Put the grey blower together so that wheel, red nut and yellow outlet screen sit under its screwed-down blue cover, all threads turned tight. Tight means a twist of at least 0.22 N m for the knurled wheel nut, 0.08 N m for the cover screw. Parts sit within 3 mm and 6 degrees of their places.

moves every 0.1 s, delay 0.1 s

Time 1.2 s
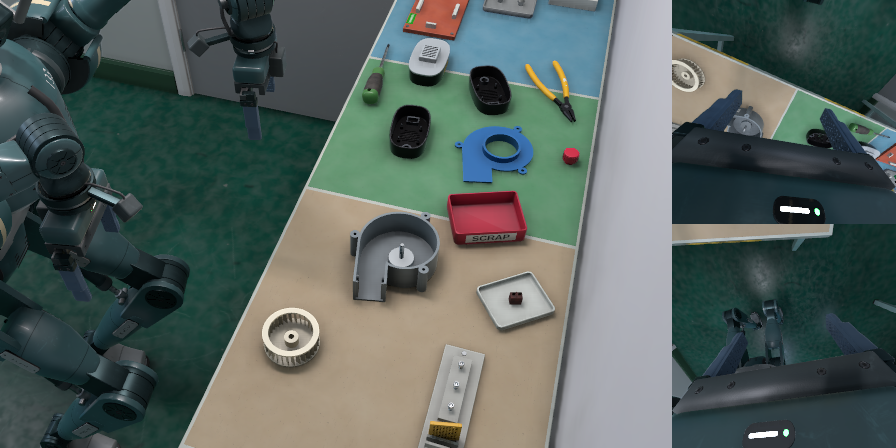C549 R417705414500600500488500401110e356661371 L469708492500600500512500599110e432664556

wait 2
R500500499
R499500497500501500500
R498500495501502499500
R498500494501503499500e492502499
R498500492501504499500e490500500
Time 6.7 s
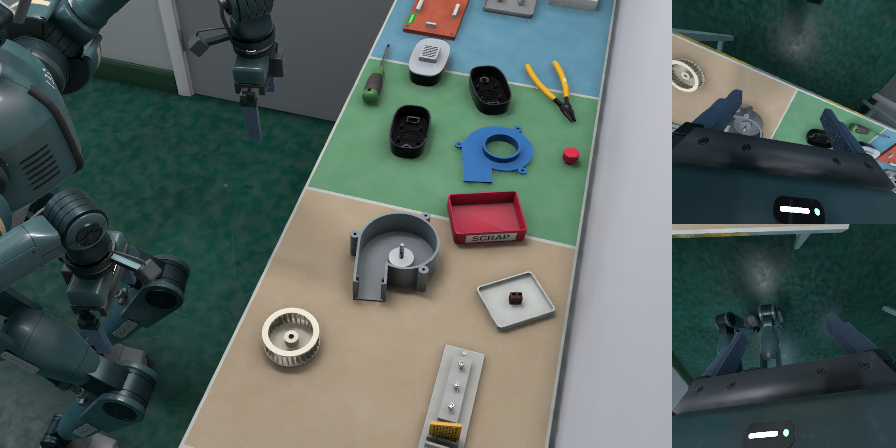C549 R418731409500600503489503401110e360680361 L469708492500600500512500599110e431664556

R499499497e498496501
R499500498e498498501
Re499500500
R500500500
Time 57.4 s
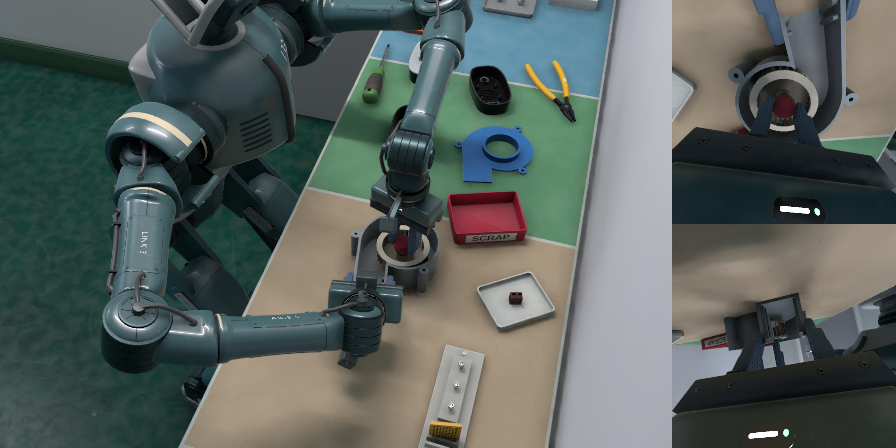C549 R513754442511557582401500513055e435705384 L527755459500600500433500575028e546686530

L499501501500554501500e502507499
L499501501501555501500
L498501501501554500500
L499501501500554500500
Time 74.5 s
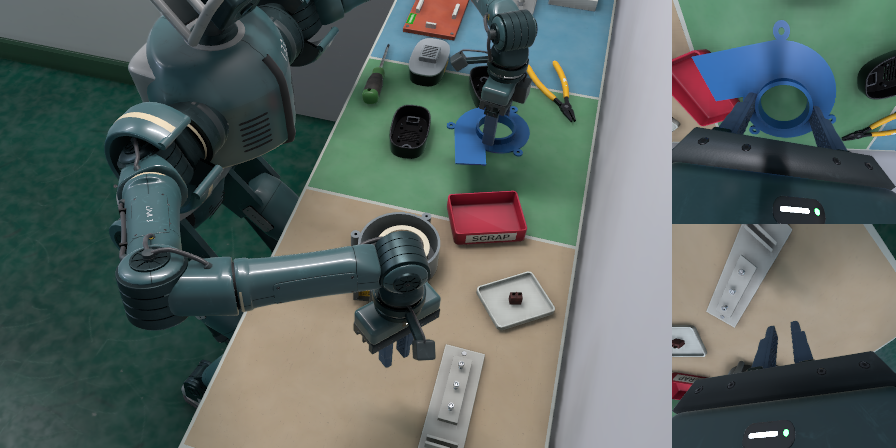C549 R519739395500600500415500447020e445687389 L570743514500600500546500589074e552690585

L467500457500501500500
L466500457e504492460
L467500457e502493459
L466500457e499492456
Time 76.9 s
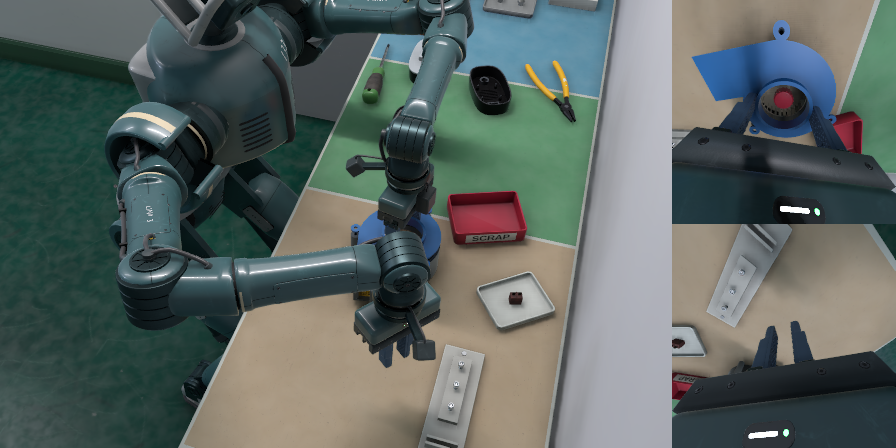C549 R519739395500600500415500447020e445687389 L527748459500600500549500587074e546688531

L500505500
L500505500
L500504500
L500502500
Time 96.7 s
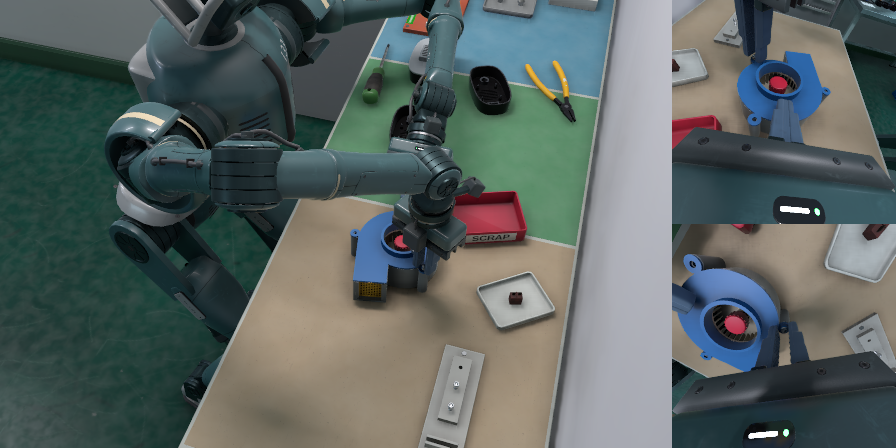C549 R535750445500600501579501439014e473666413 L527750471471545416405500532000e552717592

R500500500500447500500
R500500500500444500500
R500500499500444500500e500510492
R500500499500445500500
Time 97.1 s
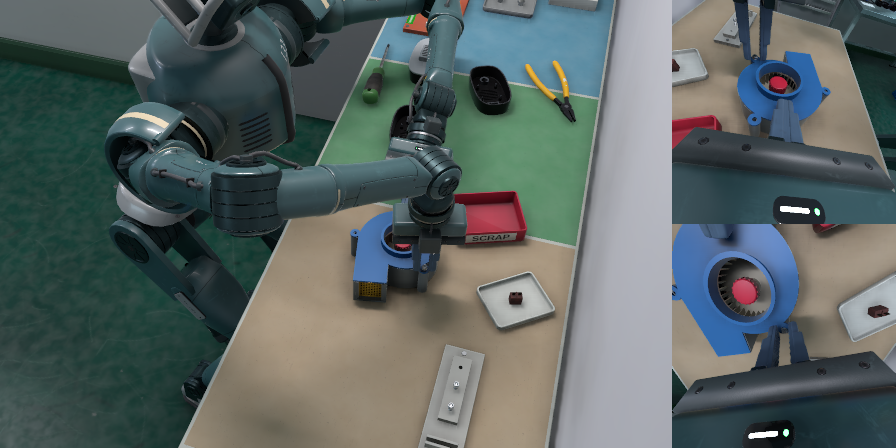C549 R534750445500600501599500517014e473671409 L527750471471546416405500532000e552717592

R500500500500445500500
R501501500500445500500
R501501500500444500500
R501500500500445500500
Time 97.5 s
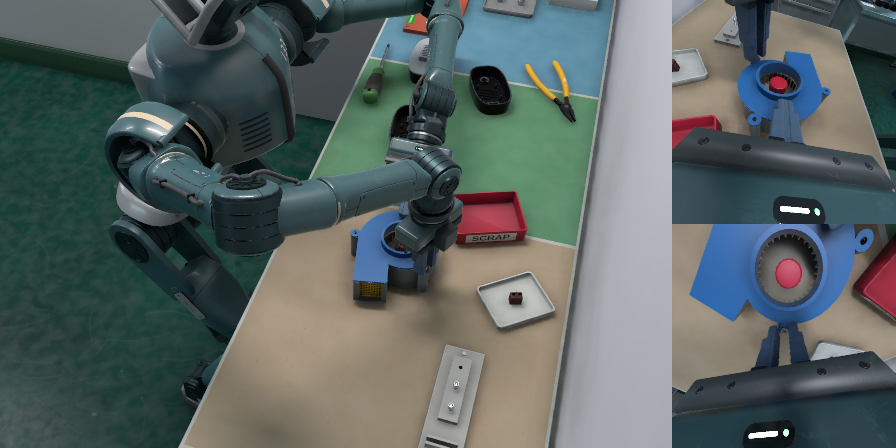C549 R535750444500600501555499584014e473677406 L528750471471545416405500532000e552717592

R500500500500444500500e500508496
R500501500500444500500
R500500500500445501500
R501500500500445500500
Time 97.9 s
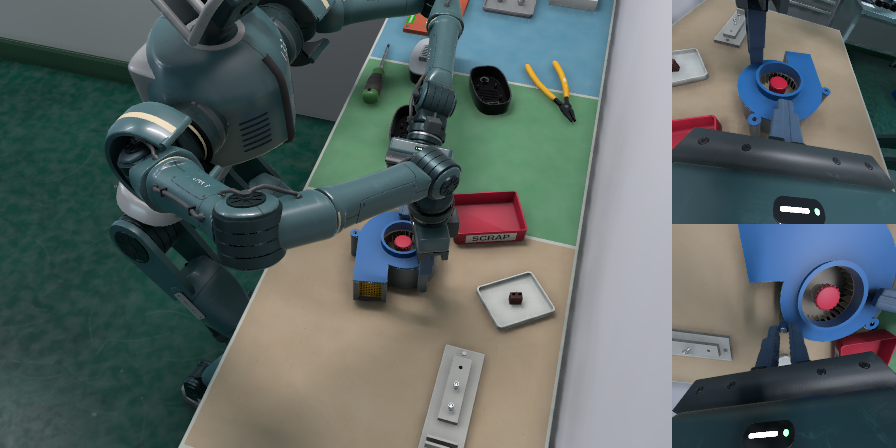C549 R534750444500600501474499597014e473681404 L527750471471545416405500532000e552717592

R501500500500445500500e500507497
R500501500500444500500
R500500500500445500500
R500501500500445501500
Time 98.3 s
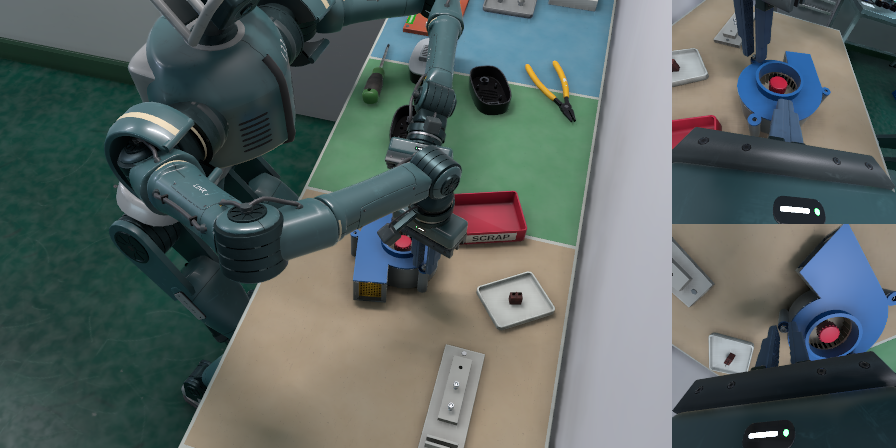C549 R535750444501600501411500546014e473685402 L527750471471545416405500532000e552717592

R500501499500444501500e501506498
R500500500501444500500
R500500500501445500500
R501501500500445500500
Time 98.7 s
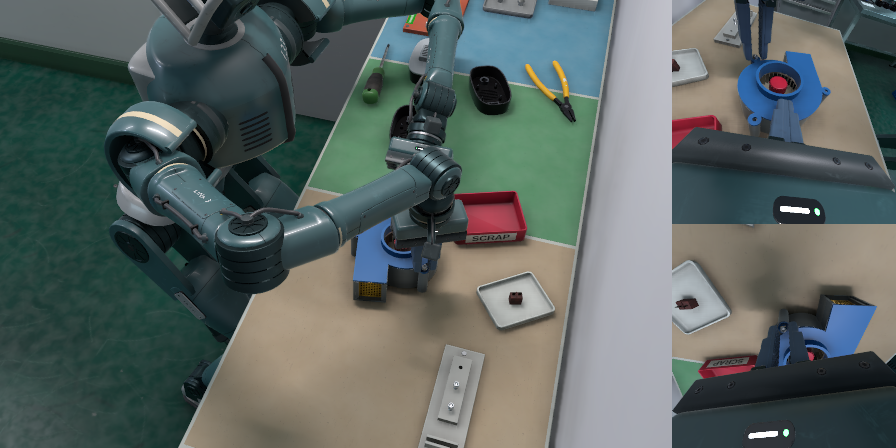C549 R534749444500600502406501465014e473688401 L527750471471545416405500532000e552716592

R501501500500445500500e500504499
R500500500500444500500
R500500500500444500500
R500501500500444500500
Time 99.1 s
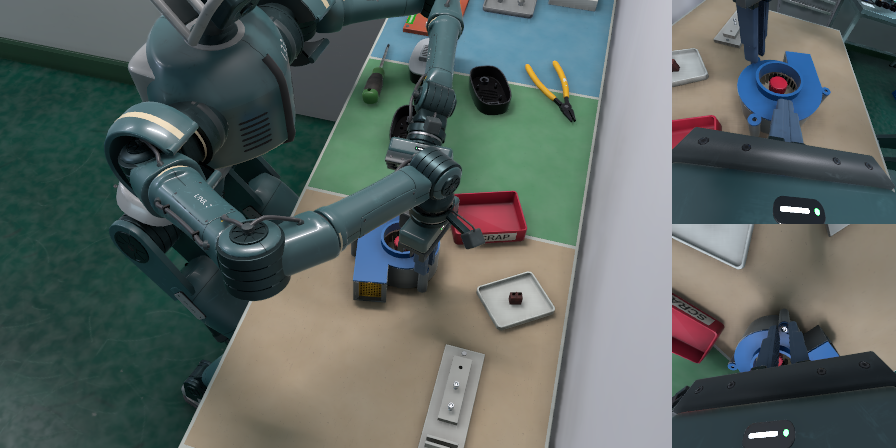C549 R534750444500600501462501407014e474690401 L527750471471545416405500532000e552717592

R501501499500444500500
R500501499500448500486e501503500
R500501500500468500500
R500500501500494500500
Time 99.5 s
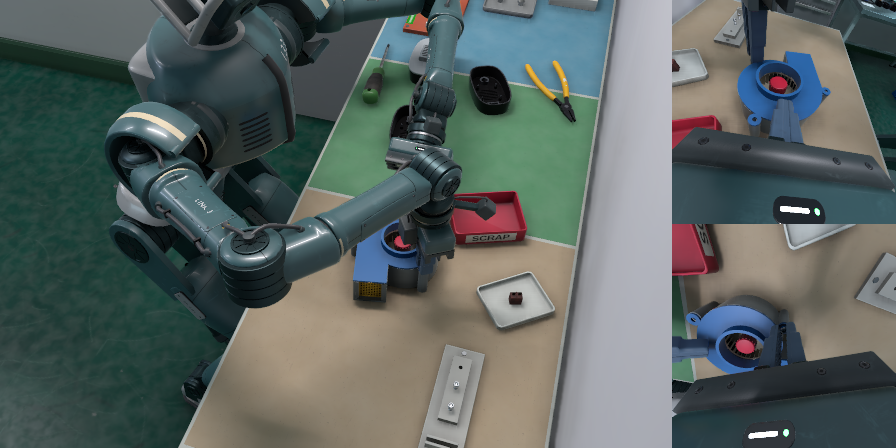C549 R534750444500600501528501404008e474692400 L527750471471545416405500532000e552717592

R500500501500521500500
R500500501500542500500
R500500500500551500500
R500500500500552500500e500493502
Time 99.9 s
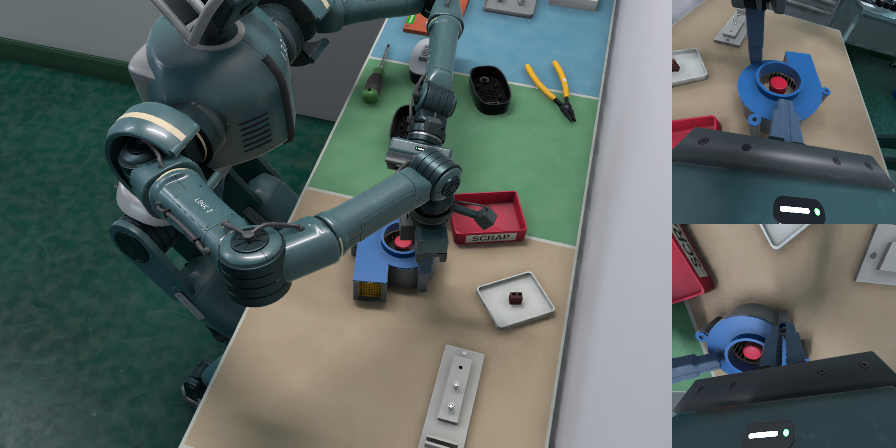C549 R534750444500600501480501402007e473692400 L528750471471545416405500532000e552717592

R500500500500552500500
R500500501500552500500
R500500500500552500500
R500500500500552500500e501492503
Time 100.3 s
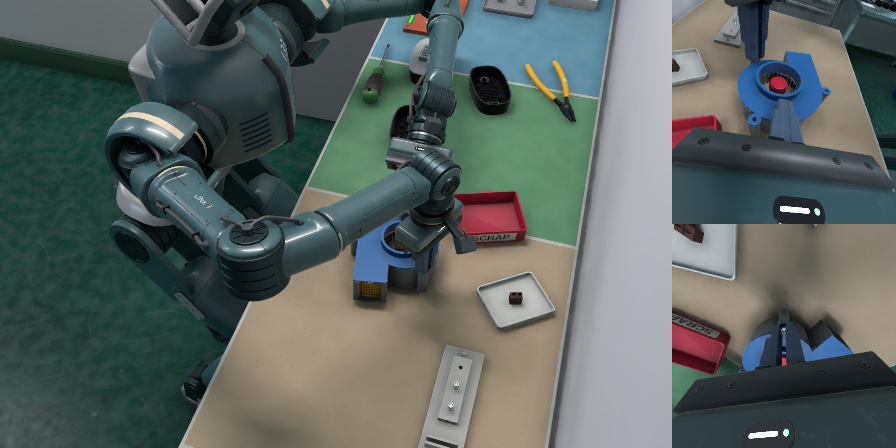C549 R535750444500600501417501445007e473689401 L528750471471545416405500532000e552717592

R500500500500551500500
R500500500500551500500
R500500500500552500500e500492503
R500500500500552500500
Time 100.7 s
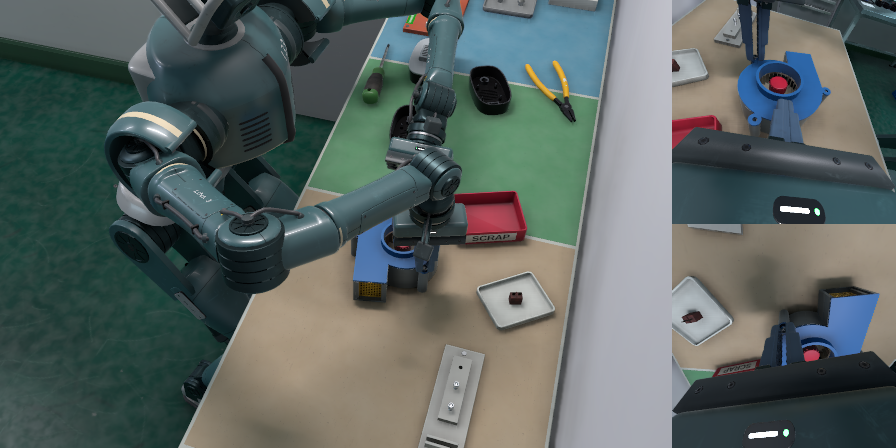C549 R535750444500600501400500509007e473687402 L528750471471545416405500532000e552717592

R500500500500552500500
R500500500500552500500
R500500500500552500500e499491503
R500500500500551500500
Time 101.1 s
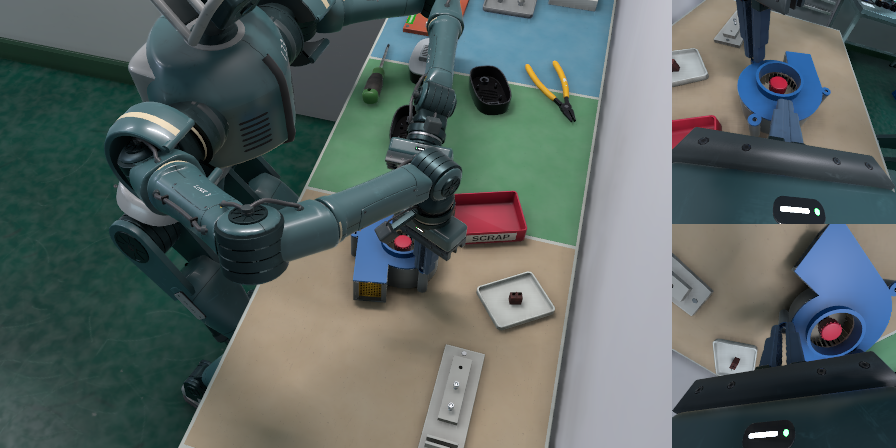C549 R535750444500600501436499576007e473684403 L528750471471545416405500532000e552717592

R500500500500552500500
R500500501500552500500e499490504
R500500501500551500500
R500500501500552500500
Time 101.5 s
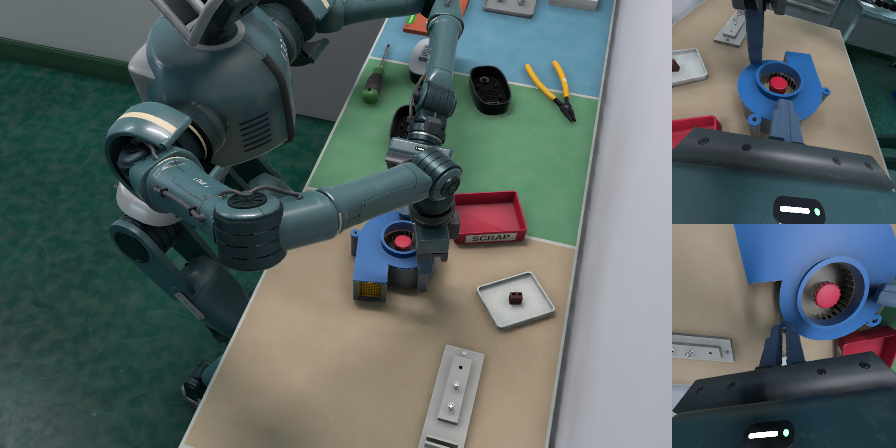C549 R535750444500600501508499600007e473680404 L528750471471545416405500532000e552717592

R500500501500552500500
R500500501500552500500e499488506
R500500501500552500500
R500500501500552500500
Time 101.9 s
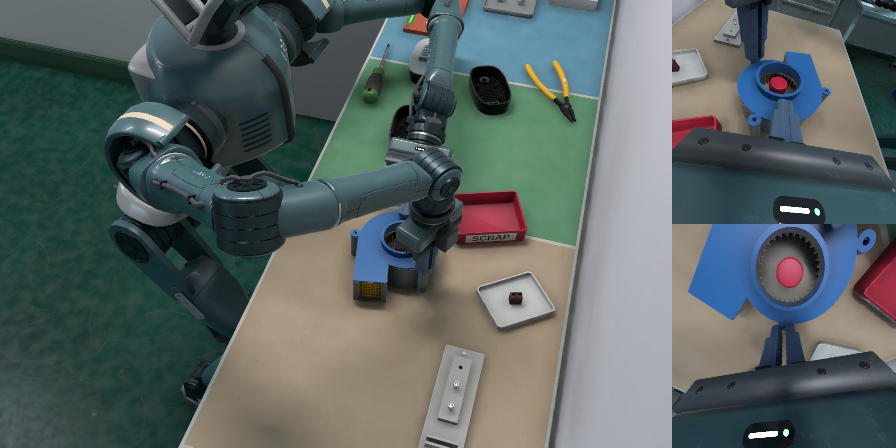C549 R535750444500600501582499558007e473674407 L527750471471545416405500532000e552717592

R500500501500552500500
R500500501500552500500
R500500501500552500500e500487509
R500500501500552499500
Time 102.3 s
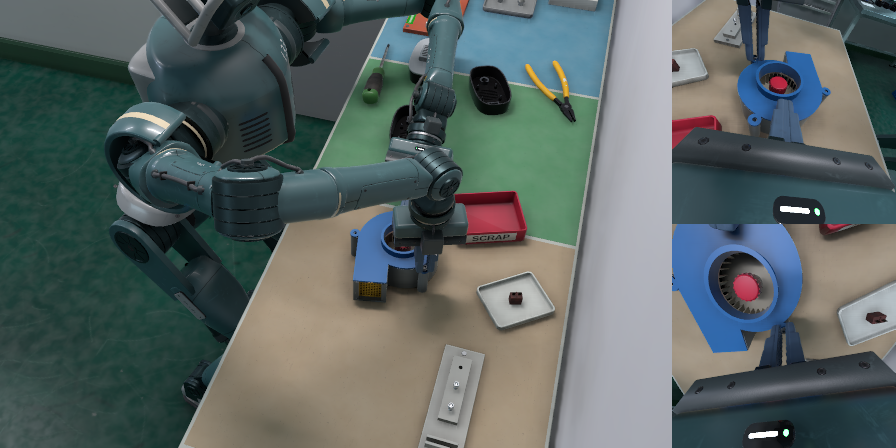C549 R535750444500600501600500493007e473671409 L528750471471545416405500532000e552717592

R500500501500551499500
R500500500500548500500
R500500500500530500500
hold
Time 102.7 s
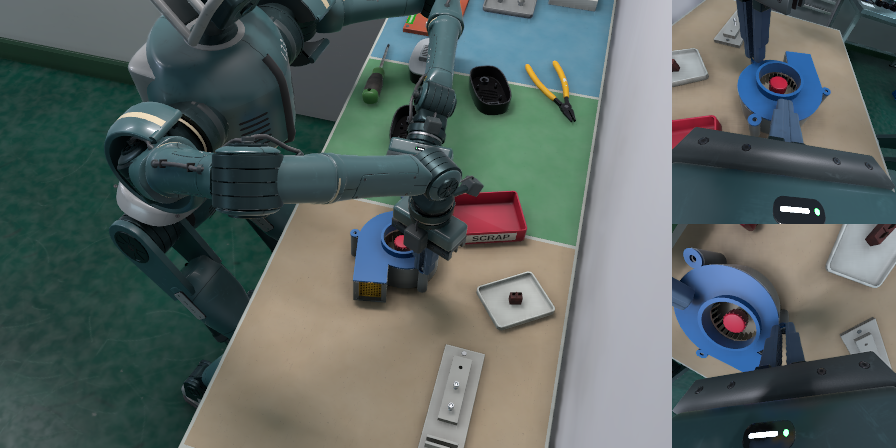C549 R535750445500600501571501429007e473666413 L528750471471545416405500532000e552717592

hold
R500500500500500500500
hold
R500500500500500500510
R500500500500499500507
R500500500500494500500
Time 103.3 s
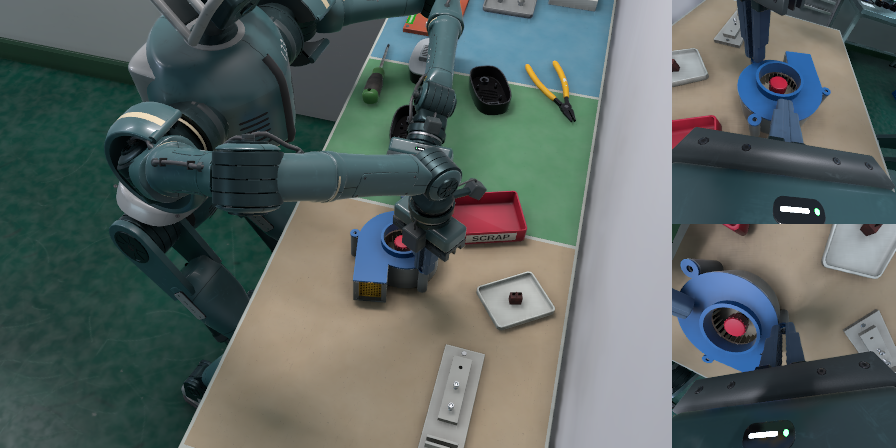C549 R534750445500600501568501427014e473666414 L528750471471545416405500532000e552717592

R501500500500475500500
R501500500500456500500
R501500500500447500500
R500500500500444500500
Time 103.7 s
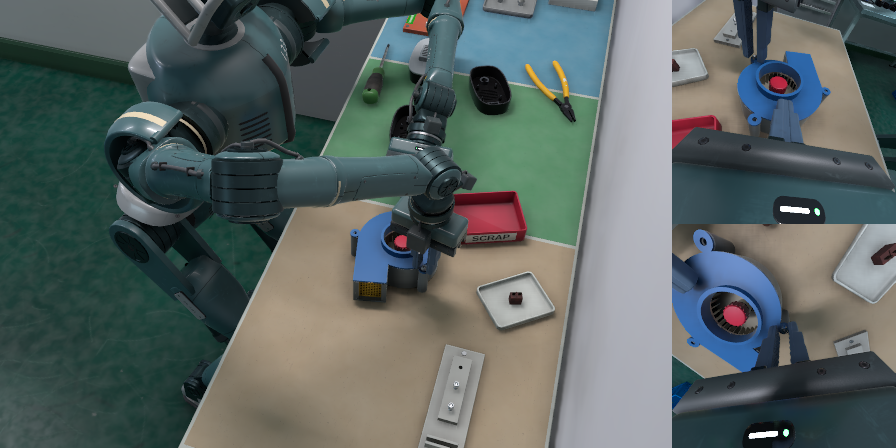C549 R535750445500600501593500464014e473669410 L527750471471545416405500532000e552717592

R500501500500444500500e500511492
R500501500500445500500
R500500500500445501500
R501500500500444501500
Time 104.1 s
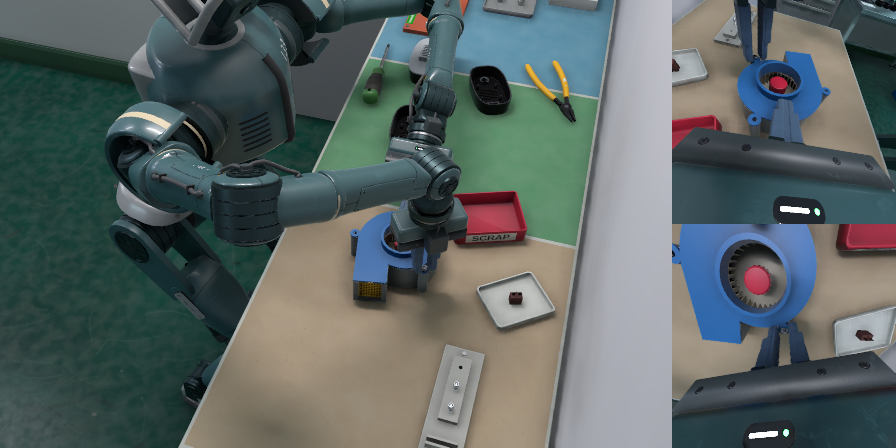C549 R534750445501600501593499536014e473673408 L528750471471545416405500532000e552716592

R501500500500445500500
R500501500500445500500e499508495
R500501500500444500500
R500500500500444500500
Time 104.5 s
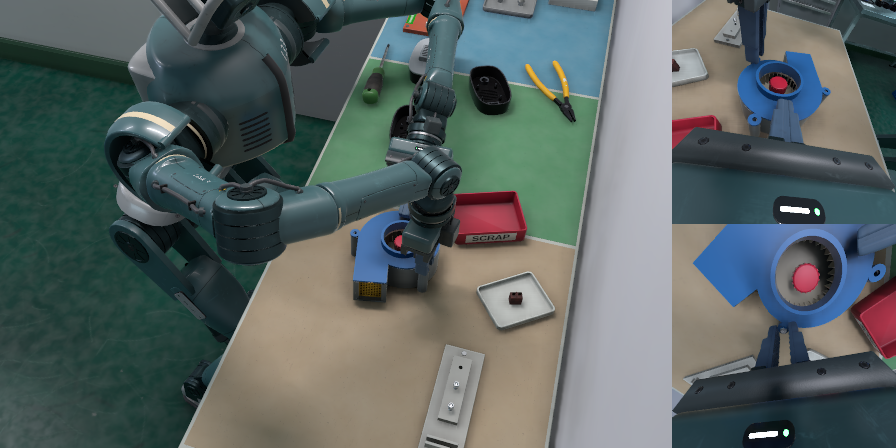C549 R535750445500600501527499596014e473679405 L527750471471545416405500532000e552717592

R500500499501444500500
R500500499500444500500e500508497
R501501500500444500500
R501500501500445500500
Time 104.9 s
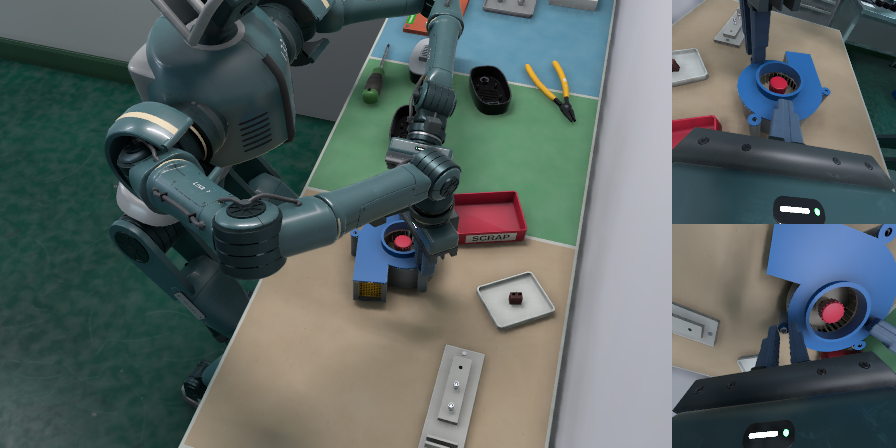C549 R534750444501600501446499584014e473683403 L527750471471545416405500532000e552717592

R500500500500445501500
R500501500500445500500e501506498
R501501499500445500500
R500500500500444500500
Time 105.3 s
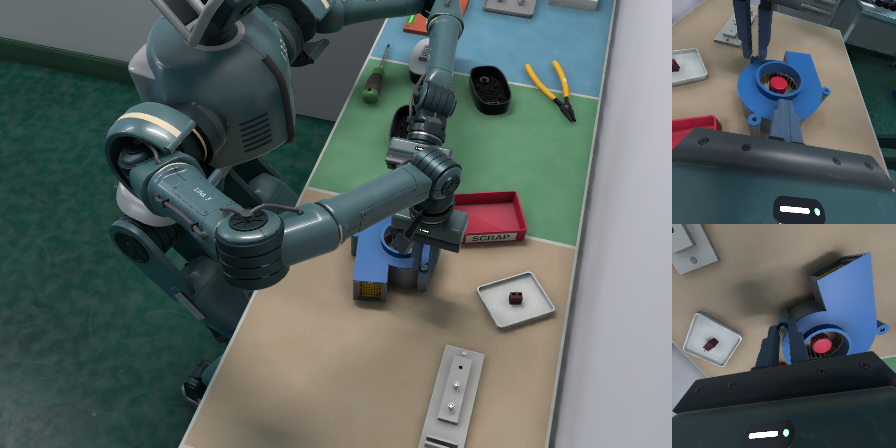C549 R535750444500600501404500527014e473686402 L528750471471545416405500532000e552717592

R500500500500445500500
R500501500500445500500e501505499
R501501500500444500500
R500500500500445500500
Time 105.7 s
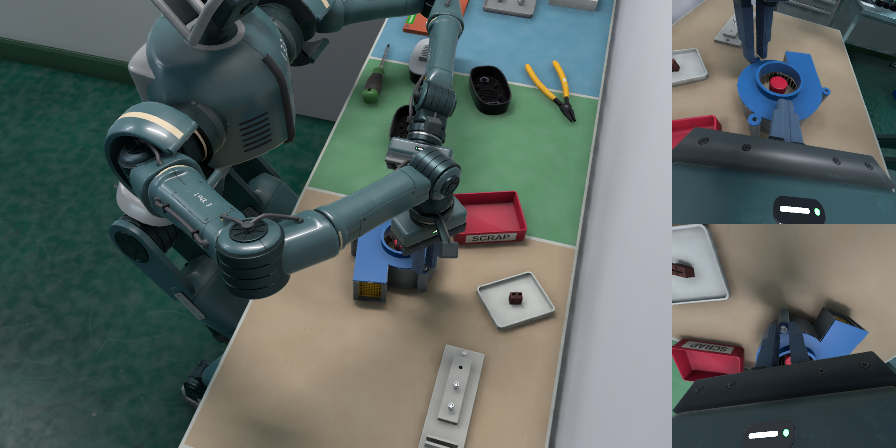C549 R535750444501600501421501438014e473689401 L528750471471545416405500532000e552717592

R500500499500445501500
R500501499500444500500
R501501500500444500500e500504499
R500501500500448500486
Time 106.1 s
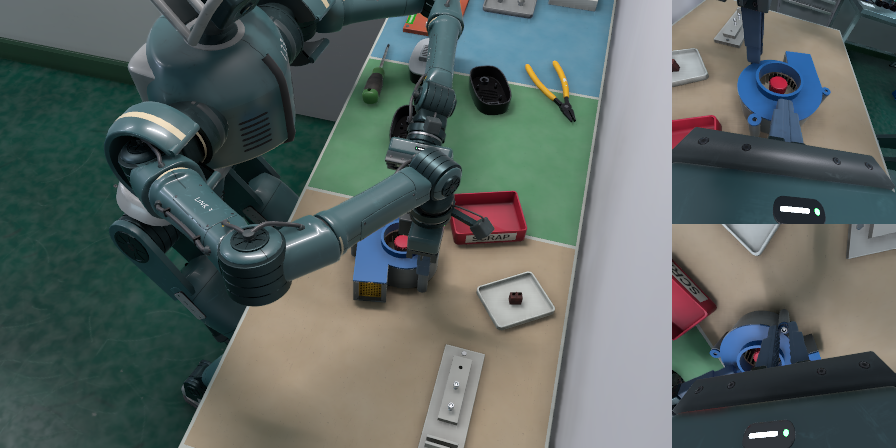C549 R534750444500600501493501400014e474692400 L528750471471545416405500532000e552717592

R501500500500469500500
R500500500500494500500
R500500500500521500500
R500501500500541500500
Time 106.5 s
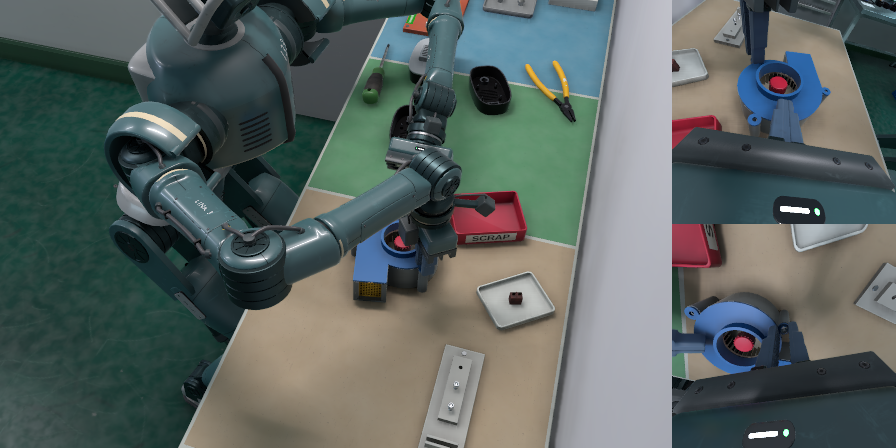C549 R534750444500600501525501403013e474693400 L527750471471545416405500532000e552717592

R500501501500551500500e500493502
R500501501500552501500
R500501501500551500500
R500501501500552500500e500493502
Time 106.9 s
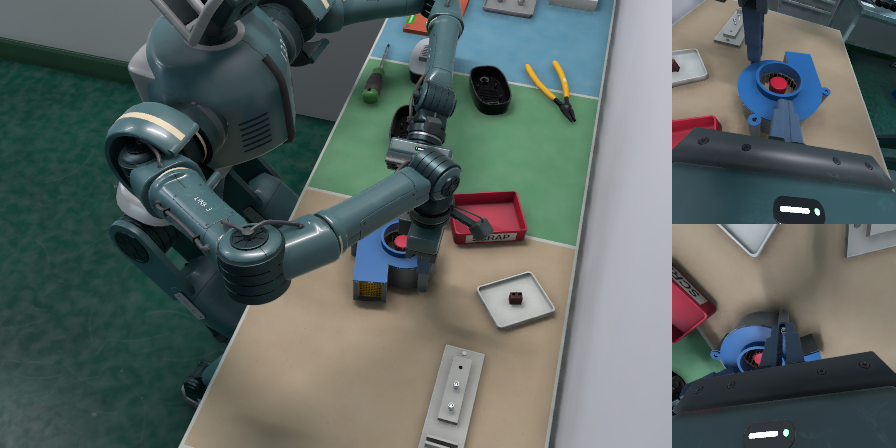C549 R534750444500600501452501412006e474691401 L527750471471545416405500532000e552717592

R500501501501552500500
R501501501501551500500
R501502499500500500500 L501500500500500500500
R501500499
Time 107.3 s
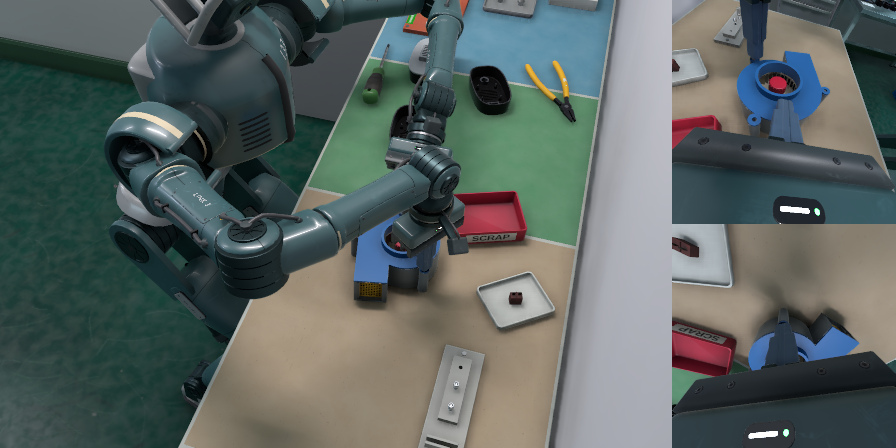C549 R534749444501600501420501440000e473689401 L527750471471545416405500532000e552717592

hold
hold
hold
R501500499500500501516 L500502500
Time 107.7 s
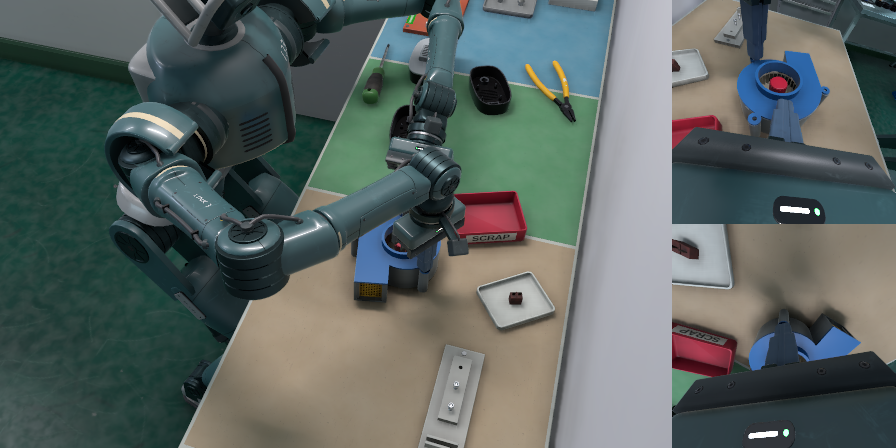C549 R535749444501600502419502441000e473689401 L528750471471545416405500532000e552717592

L499503499
L499504499
R500500500 L500505500
hold
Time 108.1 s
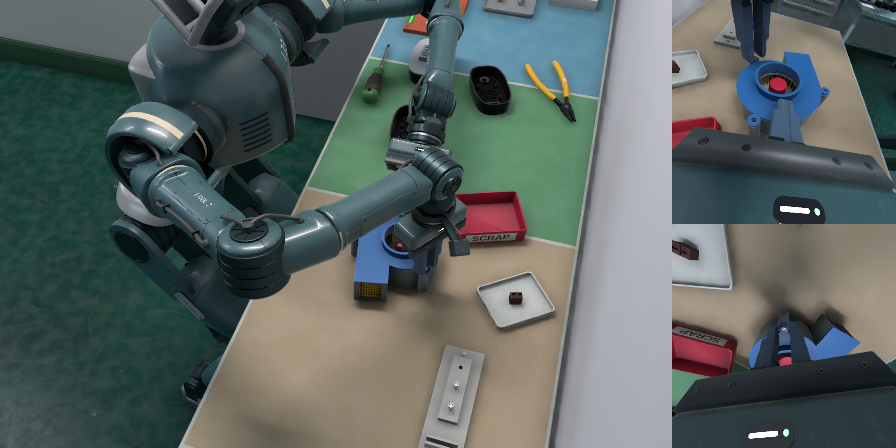C549 R535749444500600502419501441016e473689401 L527750471472545415405500532000e552717591

hold
R500503500499500500500 L500505500
R500505500
R500505500
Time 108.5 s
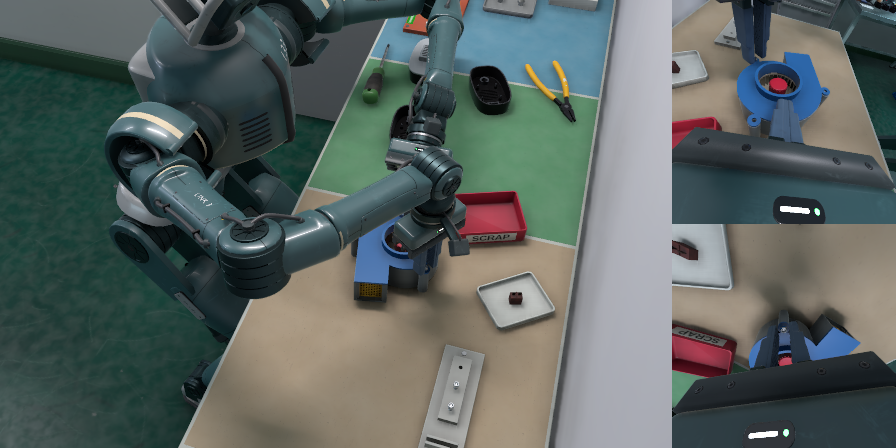C549 R535750444500600501419500441016e474689401 L527750471472544415405500532000e552717591

R500503500
R500502500
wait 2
R500501500500480500497
R500500500500461500500
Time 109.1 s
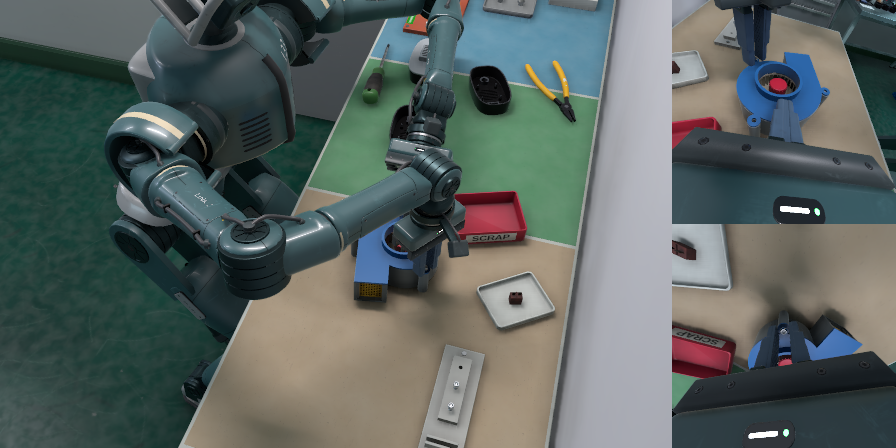C549 R535751444500600501421501438015e474690401 L527750471472544415405500532000e552717591

R500499500500453501500
R500498500500453500500
R501499500500452500500e499501499
R501500499500453500500
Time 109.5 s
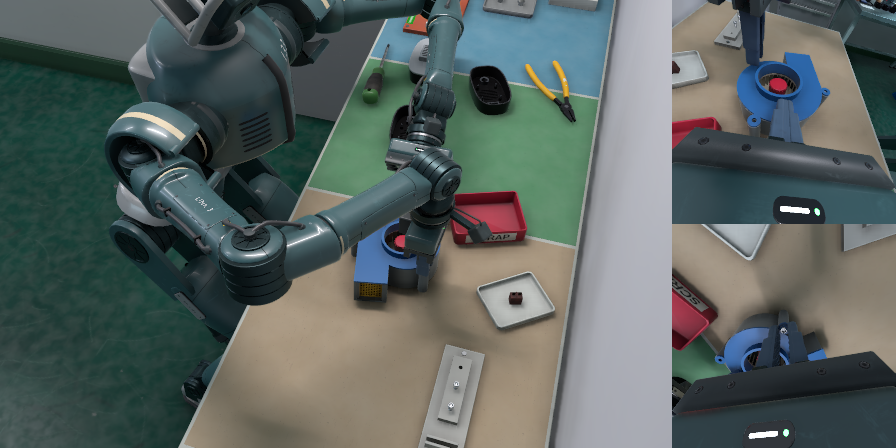C549 R535750444500600501471501404013e474692400 L527750471472544415405500532000e552717591

R501500500500453501500
R500501500500456501495
R500501500500474500500
R500500500500496500496
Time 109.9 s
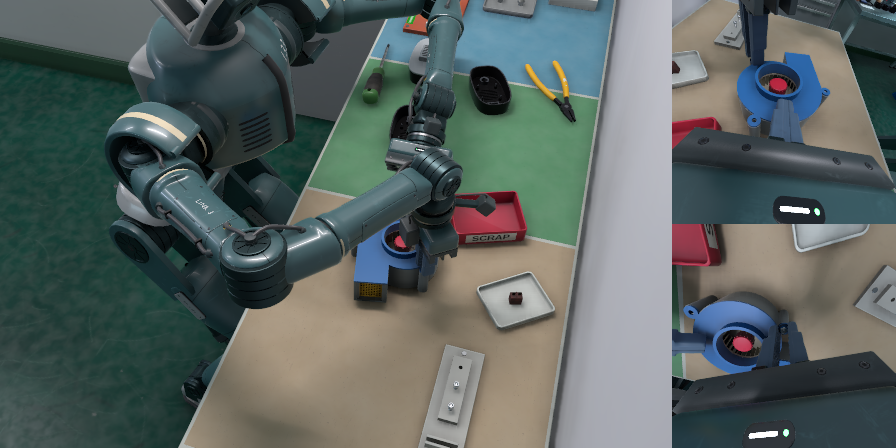C549 R535750444500600501539501408010e474693400 L527750471472544415405500532000e552717591

R500500499500521500500
R500500499500541500500e499493501
R500500500500551500497
R500500500500552500500
